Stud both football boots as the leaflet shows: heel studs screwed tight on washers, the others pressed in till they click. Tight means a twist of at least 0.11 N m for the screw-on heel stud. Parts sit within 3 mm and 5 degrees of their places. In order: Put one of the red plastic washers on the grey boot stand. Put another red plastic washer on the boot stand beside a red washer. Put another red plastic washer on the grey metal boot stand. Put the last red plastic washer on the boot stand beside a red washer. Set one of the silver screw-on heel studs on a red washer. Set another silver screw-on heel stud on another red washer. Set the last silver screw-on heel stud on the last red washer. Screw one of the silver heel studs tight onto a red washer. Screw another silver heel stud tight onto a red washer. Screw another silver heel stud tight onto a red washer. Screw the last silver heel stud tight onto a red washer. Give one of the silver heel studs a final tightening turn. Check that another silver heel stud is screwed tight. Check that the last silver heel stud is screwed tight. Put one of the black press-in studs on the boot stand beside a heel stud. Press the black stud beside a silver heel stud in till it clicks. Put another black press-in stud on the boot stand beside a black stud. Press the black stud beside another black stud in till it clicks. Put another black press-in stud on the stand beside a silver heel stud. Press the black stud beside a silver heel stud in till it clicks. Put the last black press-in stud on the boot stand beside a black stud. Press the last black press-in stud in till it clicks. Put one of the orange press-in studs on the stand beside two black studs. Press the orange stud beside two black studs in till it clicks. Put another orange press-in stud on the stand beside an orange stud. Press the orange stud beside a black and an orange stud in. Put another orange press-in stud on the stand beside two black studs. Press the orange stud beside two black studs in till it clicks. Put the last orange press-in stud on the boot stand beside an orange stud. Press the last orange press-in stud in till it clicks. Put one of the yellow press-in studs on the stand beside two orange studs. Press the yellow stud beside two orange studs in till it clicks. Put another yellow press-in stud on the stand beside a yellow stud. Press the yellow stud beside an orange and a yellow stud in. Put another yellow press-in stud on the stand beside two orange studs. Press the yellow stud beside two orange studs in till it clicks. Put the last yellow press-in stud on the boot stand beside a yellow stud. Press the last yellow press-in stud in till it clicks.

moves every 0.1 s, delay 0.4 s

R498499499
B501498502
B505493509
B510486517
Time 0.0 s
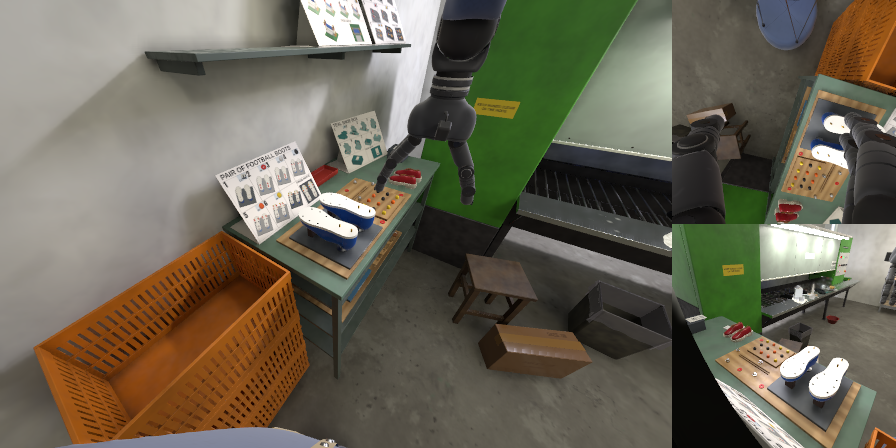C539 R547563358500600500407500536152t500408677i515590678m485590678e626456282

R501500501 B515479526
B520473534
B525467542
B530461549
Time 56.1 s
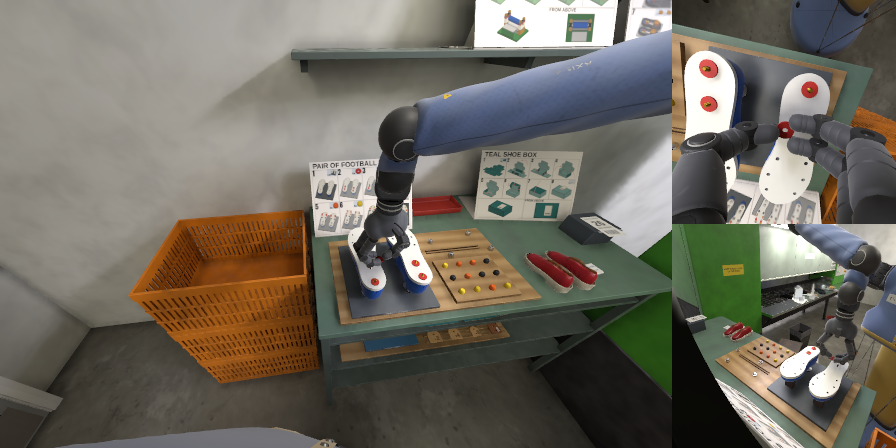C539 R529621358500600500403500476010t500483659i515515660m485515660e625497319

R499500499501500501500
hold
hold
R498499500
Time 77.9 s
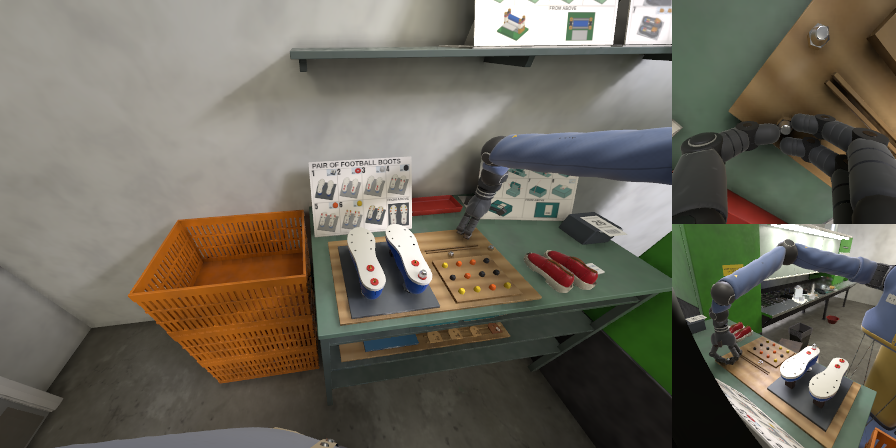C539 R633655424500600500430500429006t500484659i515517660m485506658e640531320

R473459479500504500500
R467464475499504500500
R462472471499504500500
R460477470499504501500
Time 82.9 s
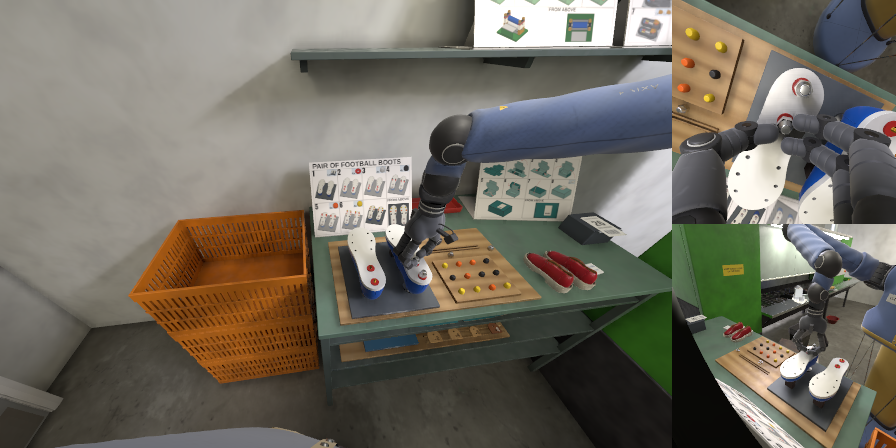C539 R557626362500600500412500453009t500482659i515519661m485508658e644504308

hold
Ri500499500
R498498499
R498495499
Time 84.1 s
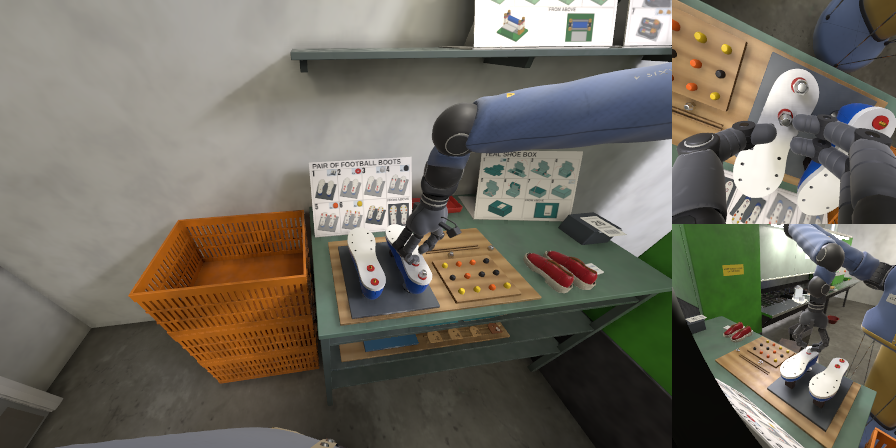C539 R557620362500600500412500453017t500480659i515519660m485519660e644500306

R501494500500501500500
R506491502500503500500
R518493508500507500500e504487488
R530496513500512500500e506485484
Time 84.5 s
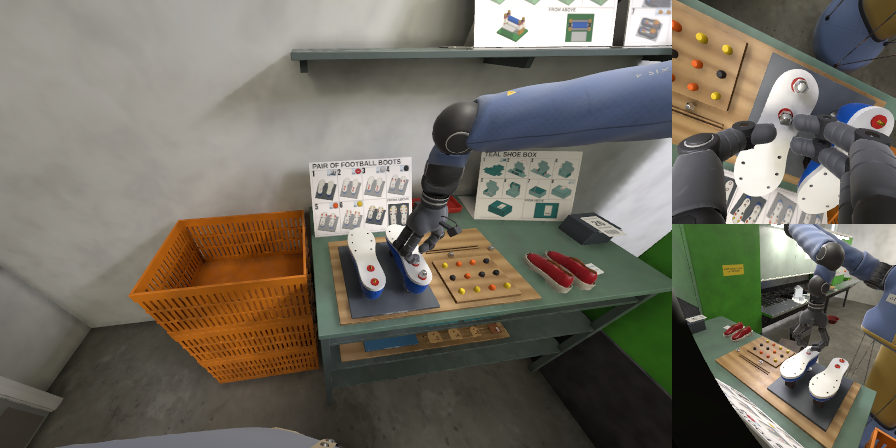C539 R558620362500600500412500453017t500480659i515519660m485519660e643500306

R539497517500516500500e514496483
R546498520500520500500e519508485
R548500521500522500500e519511487
R548501521500523499500e517511489
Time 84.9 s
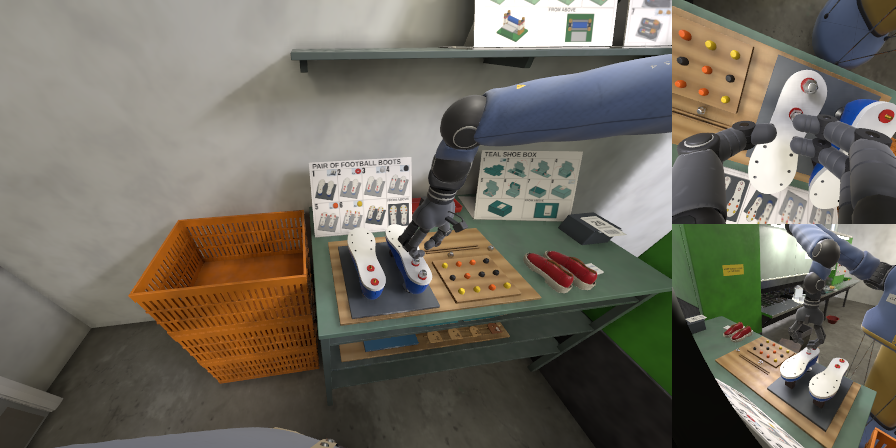C539 R563618365500600500408500460017t500480659i515519660m485519660e644497303

R547501521501524499500e514512491
R546502521501525499500e513512492
R547503521500526499500
R548504521500526499500
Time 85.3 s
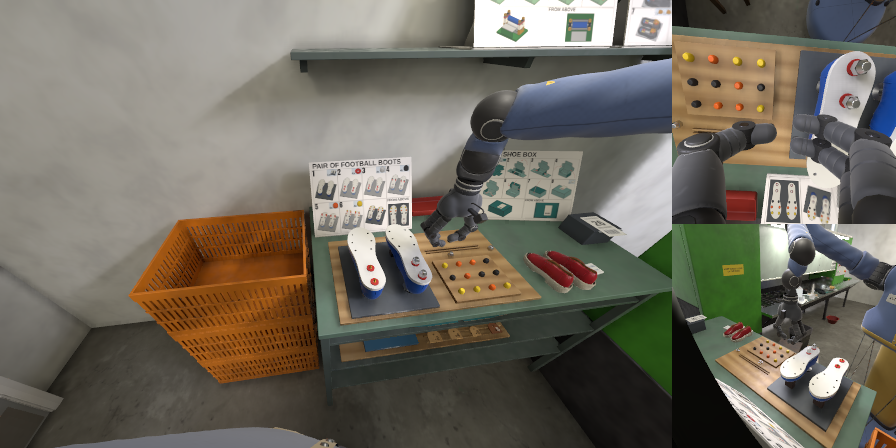C539 R583618374499600499401499489017t500480659i515519660m485519660e651497296

R547506521501526499500
R547508521501526499500
R547510521501526499500e505516503
R546514520501526499500e503517506
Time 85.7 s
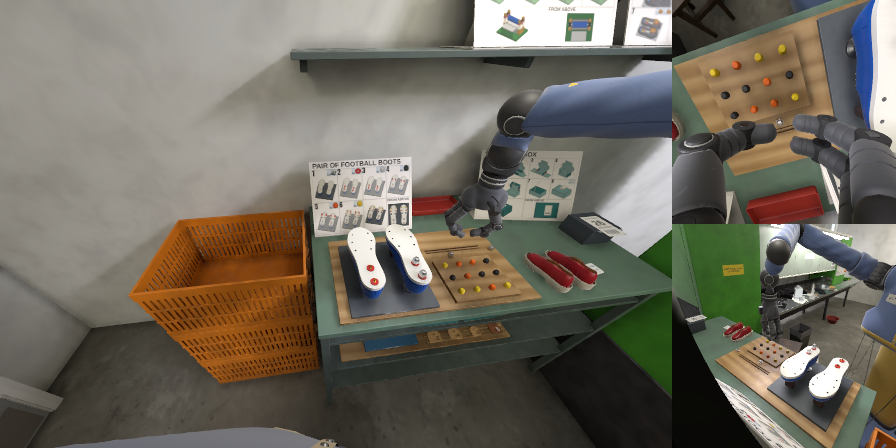C539 R604620383499600499404499527017t500480659i515519660m485519660e656502293

R544517520501525498500
R542522519500524499500
R537529517500522499500
R532534515501520499500
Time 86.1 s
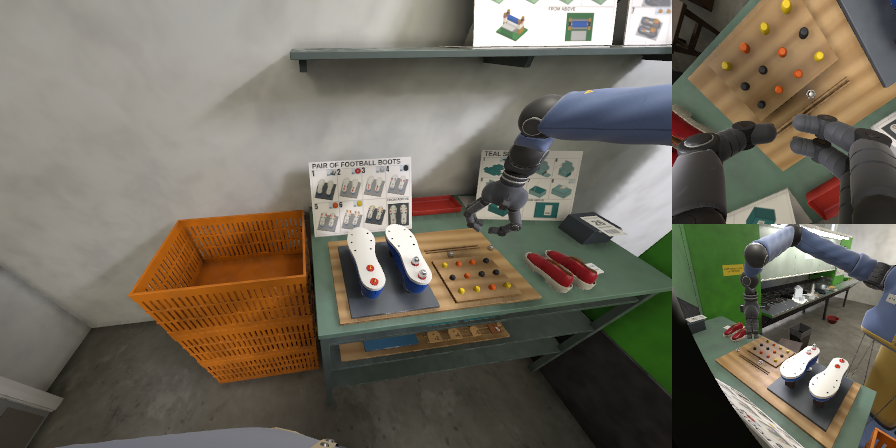C539 R625624392499600499421499561017t500480659i515519660m485519660e660508292

R521536511501517498500e501528509
R511533506501514499500e500524509
R503524502501508499500
R500514500501504499500
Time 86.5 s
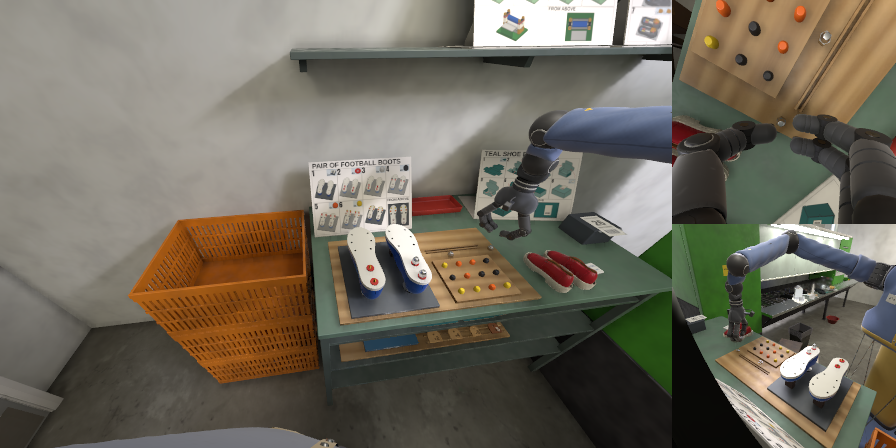C539 R643635400499600499447500585017t500480659i515519660m485519660e661518296

R498506499
hold
hold
R499499500
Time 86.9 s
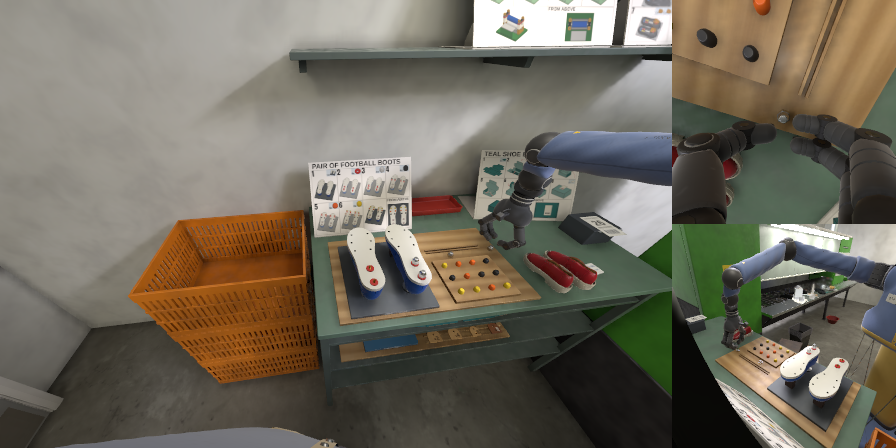C539 R648648402499600499462500592017t500480659i515519660m485519660e661527299

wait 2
R498498499
hold
R499500499
R499508499
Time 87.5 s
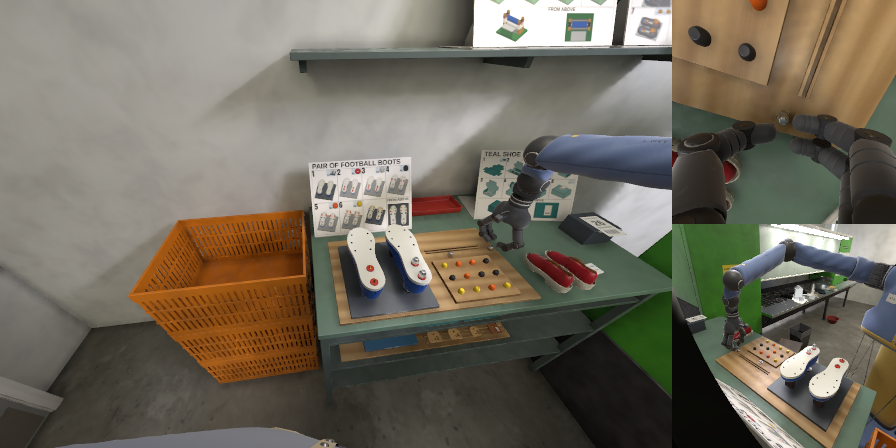C539 R648650403500600500463500593017t500480659i515519660m485519660e661529299

R500516499
R500516499
R499510500
hold
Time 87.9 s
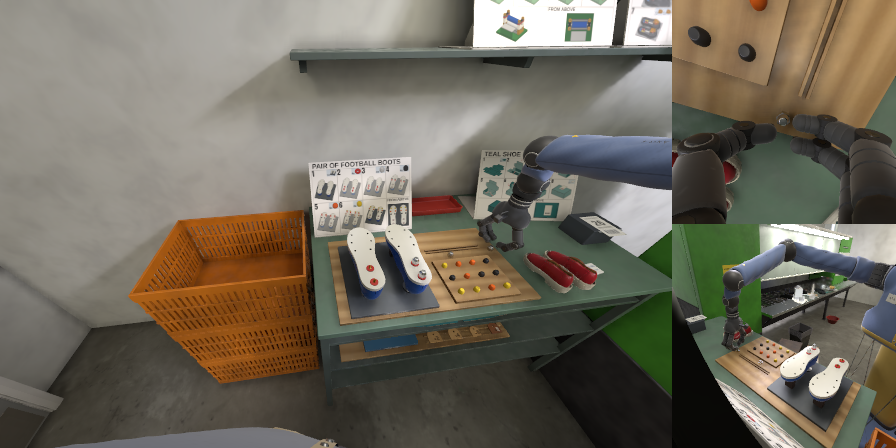C539 R648650403500600500463500593017t500480659i515519660m485519660e661529299

R498499499
Rt500504500i500496500m500496500
Rt500505500i500495500m500495500
Ri500495500
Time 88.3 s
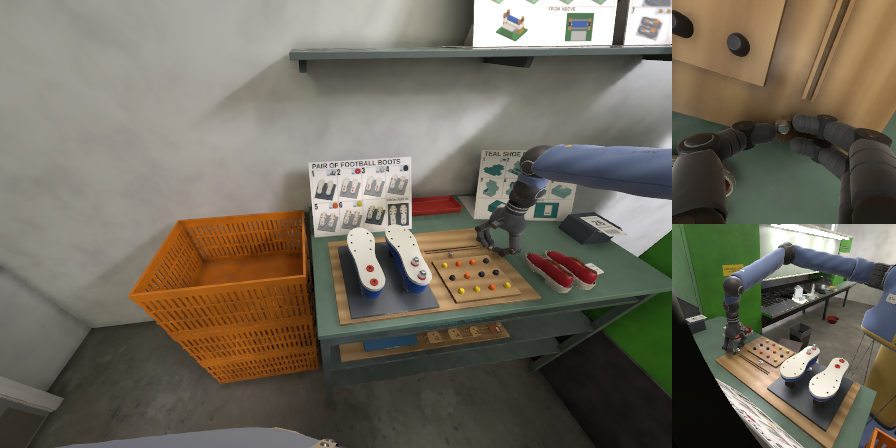C539 R648657403500600500463500593017t500480659i515519660m485519660e661533300

Rt500499500i500500499m500495500
Rm500495500
Rm500495500
Rm500495500
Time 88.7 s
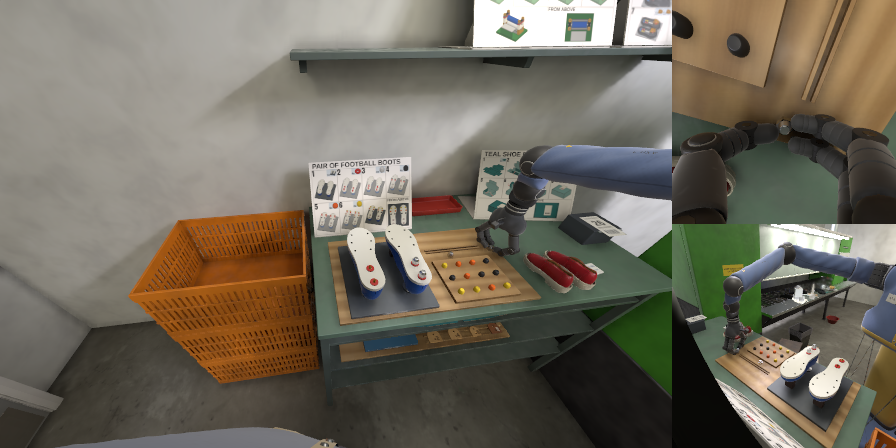C539 R648657403500600500463500593011t500483659i515517661m485515660e662533300

Rt500502499i500499500m500500499
Rt500504498i500498499m500500499
Rt500505497i500496499m500499498
hold
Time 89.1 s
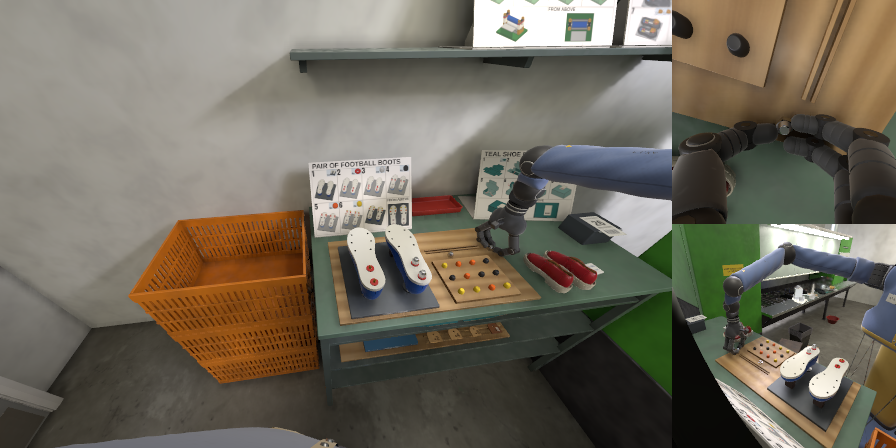C539 R648657403500600500463500593010t500481659i515517660m485510660e661533300

Rt500504498i500495498m500498499
hold
Rm500499500
Rm500499500
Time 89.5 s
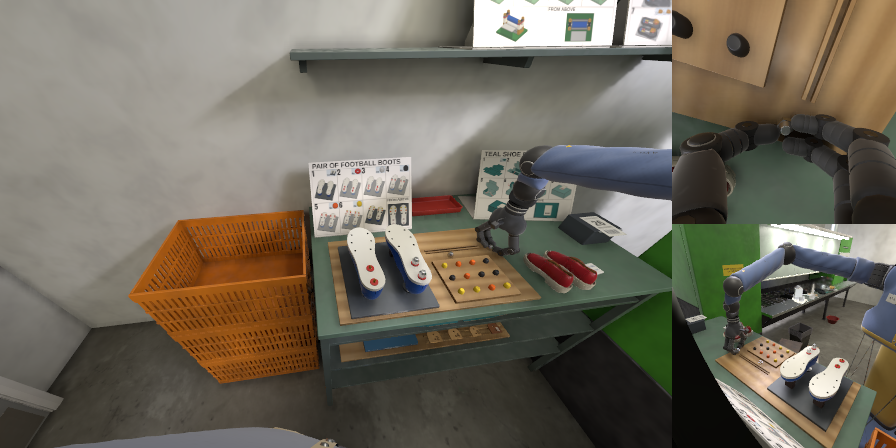C539 R648657402500600500463500593007t500483658i515517660m485509659e662533300

Rt500504498i500494498
R499494499
R498488499500499500500
R496479498500498500500
R493472497500497500500e497485499
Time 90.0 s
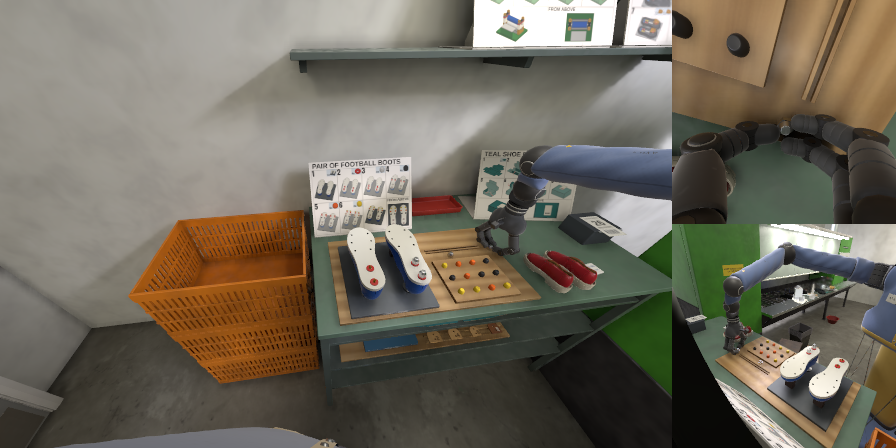C539 R648657402500600500463500593006t500483658i515517660m485507658e662533300

R485463494500494500500e497478496
R475458490500492499500e498477494
R467460485500492499500e499478493
R461466483499491500500e498480494
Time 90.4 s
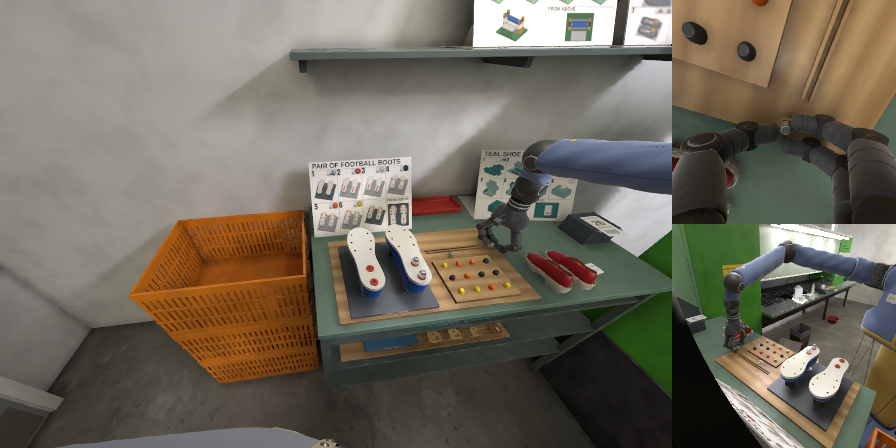C539 R647651402499600500461500592006t500483658i515517660m485507658e662531299

R457472481499490501500e497484497
R454477480499490501500e493478498
R452481479499490500500e489473500
R451483479499490500500e490478501
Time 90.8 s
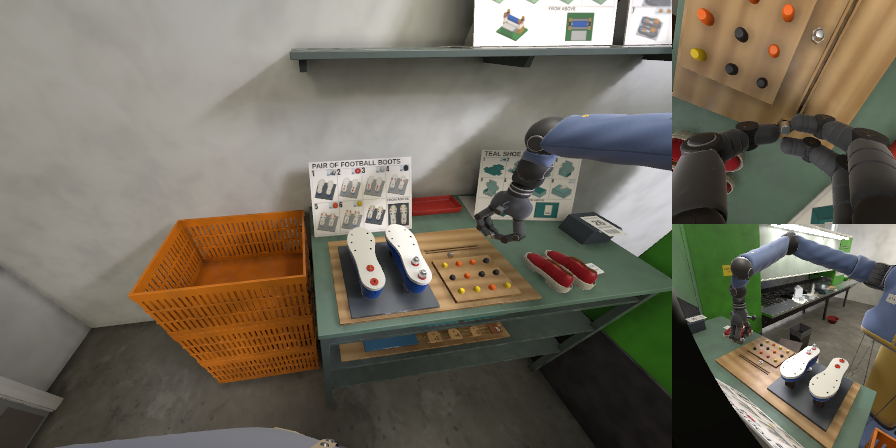C539 R636635397501600501451500587006t500483658i515517660m485507658e662520295

R450485479499489501500e492486502
R450488478499489501500e493491503
R450490478499489501500e492493505
R449491478499489501500e491493507
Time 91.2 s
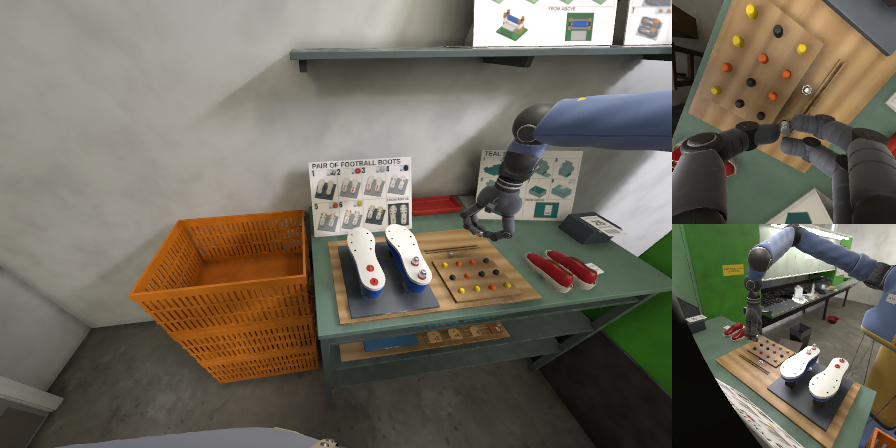C539 R617626389501600500438500579006t500483658i515517660m485507658e660509293

R449492479500489500500e489494509
R449494478500489500500e488495511
R449495478499489501500e487495512
R449495478499489501500e486495513
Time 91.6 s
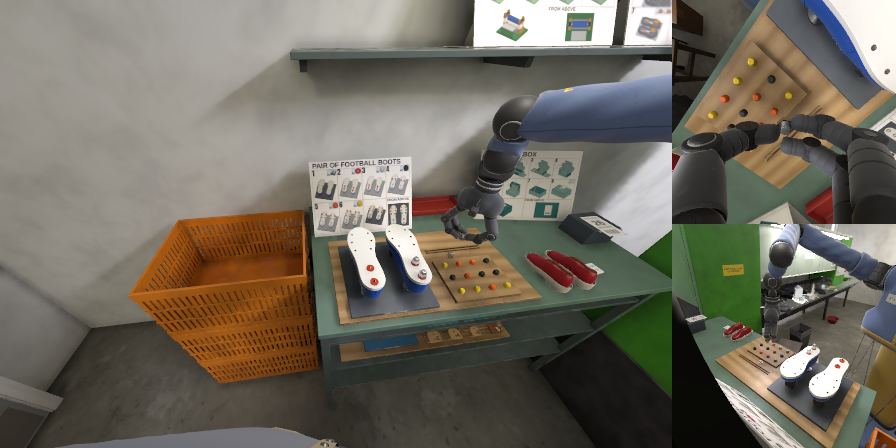C539 R597621380500600500426500568006t500483658i515517660m485507658e656502293

R449496478499489501500e483496515
R449496478499489501500t500504499i500493497m500499500e481496516
R449497478499490501500e480496517
R449498478500490500500e478497519
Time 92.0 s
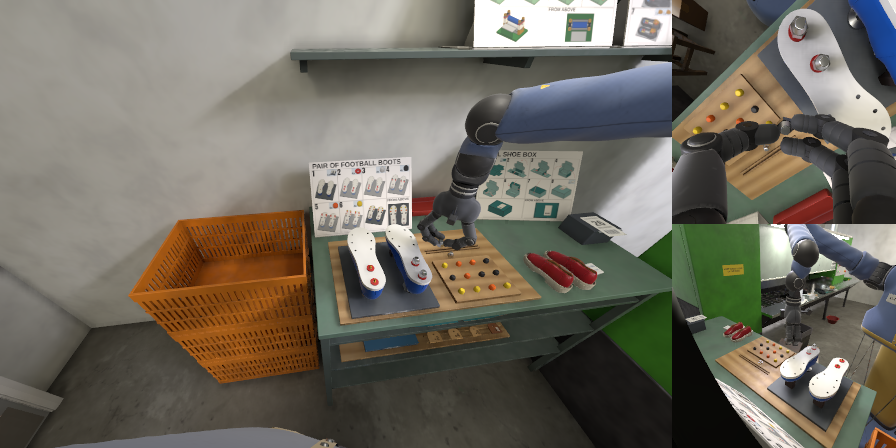C539 R576619370501600500416500555006t500483658i515517660m485507658e651499298

R450499478500491500500e476497519
R450500478499491501500e475498519
R454501480499492501500
R460502483500494501500
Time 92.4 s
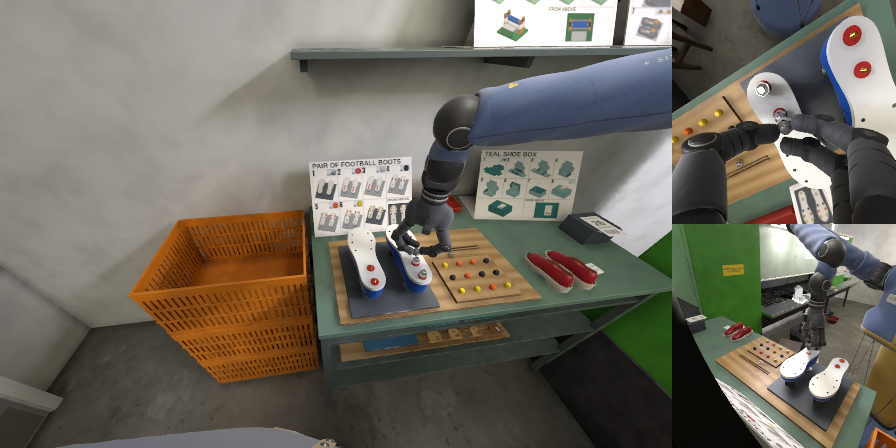C539 R554618361500600500409500541006t500483659i515517660m485506658e642495305

R468505486500495501500
R476507490500496500500
R487508494
R494507497499499501500
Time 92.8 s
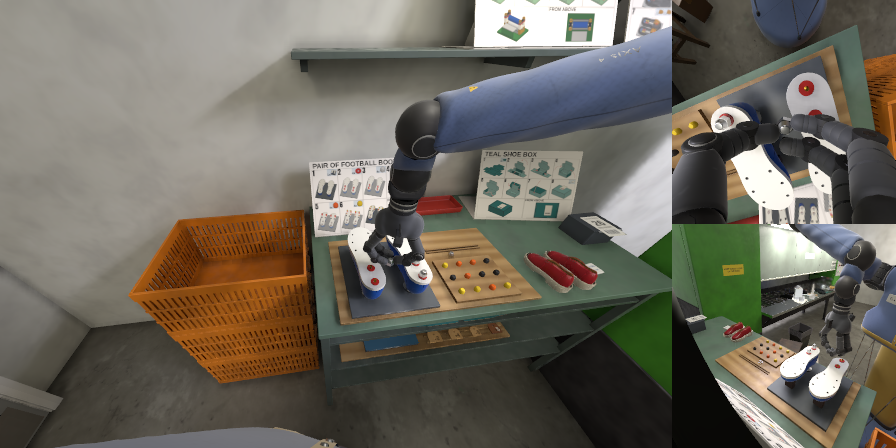C539 R535618352500600500404500529005t500484659i515517660m485506658e630493313

hold
R500501499
hold
hold
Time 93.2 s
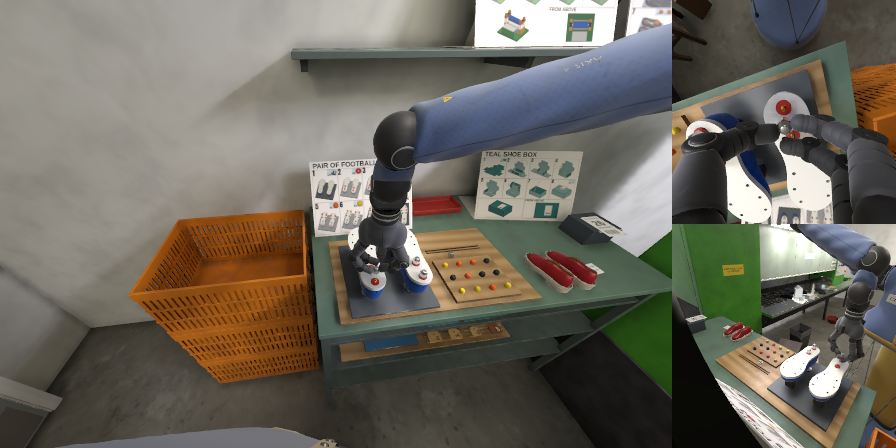C539 R527622349501600500403500525006t500483659i515517660m485506658e623495319

hold
hold
hold
hold
hold
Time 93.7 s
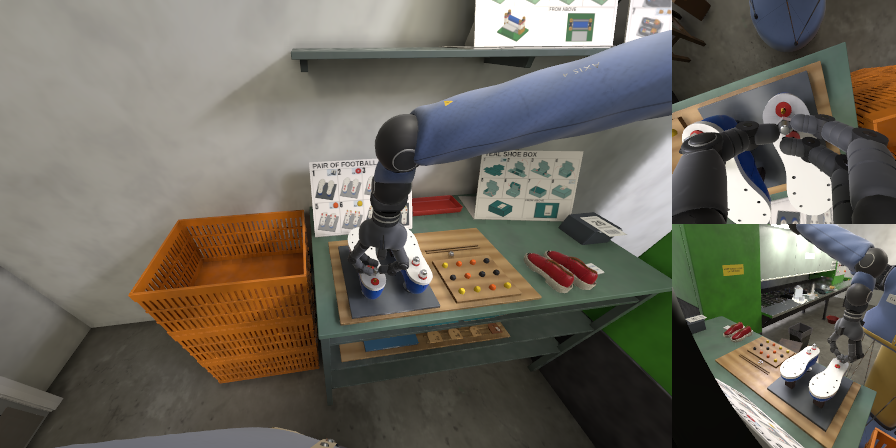C539 R527622348499600499403500525006t500483659i515517660m485506658e624496319

R498501494
R499503490
R499504491
R499503495
R498503498
R498503499e499500501
R499503499e499499500
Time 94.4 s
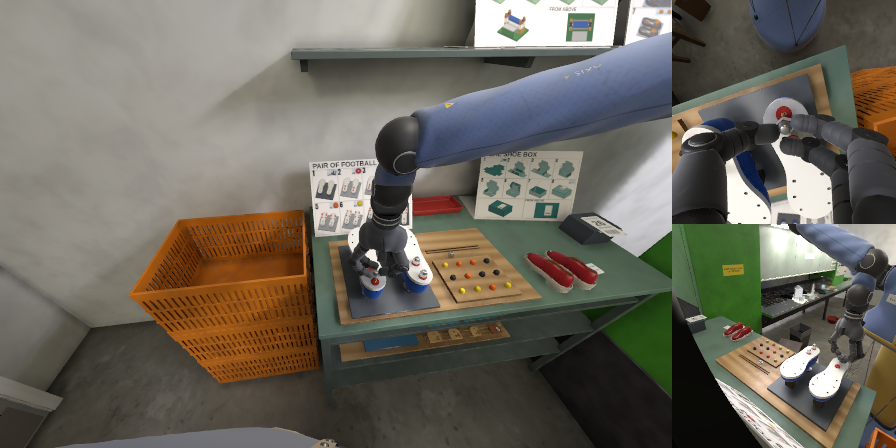C539 R527623346499600499403500524006t500483659i515517660m485506658e624497319

R499502499e501502500
Re503504500
hold
hold
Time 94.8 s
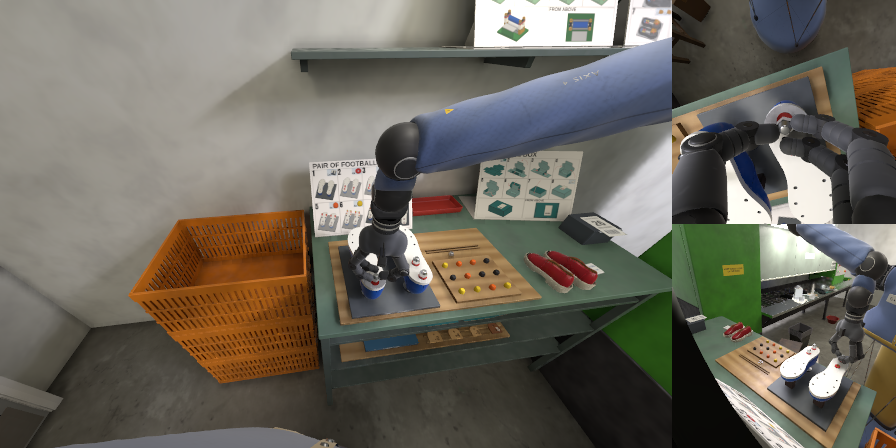C539 R527625345499600499403500525006t500483659i515517660m485506658e624497320

hold
Rt500502499i500496498
Rt500500499i500499500
Rt500498500i500502500m500502500
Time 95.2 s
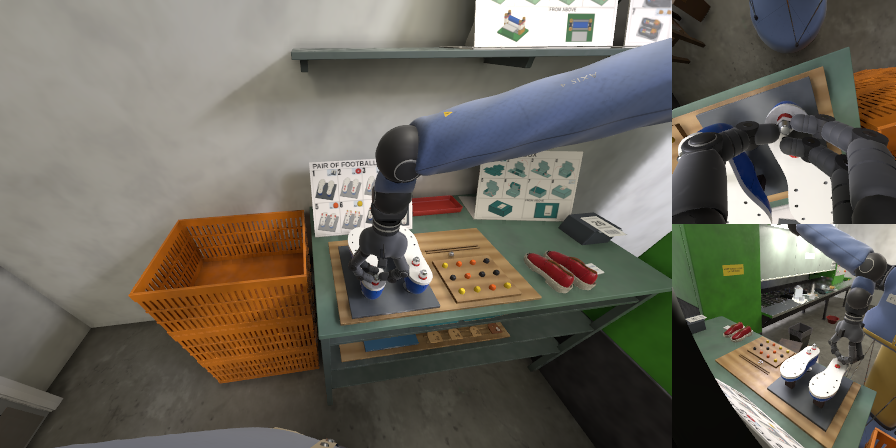C539 R527626345499600499403500525005t500484659i515517660m485506658e624497320

Rt500497500i500503500m500503500
Rt500496500i500504500m500505500
Ri500504500m500507501
Ri500501500m500509502
Ri500498500m500508502
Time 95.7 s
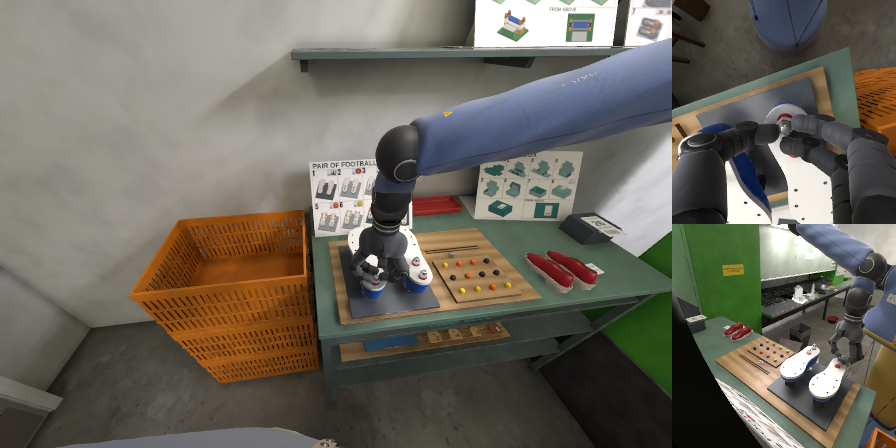C539 R527626345499600499403500525007t500483659i515518661m485506658e624497320

hold
hold
Rt500501499m500502500
Rt500501500
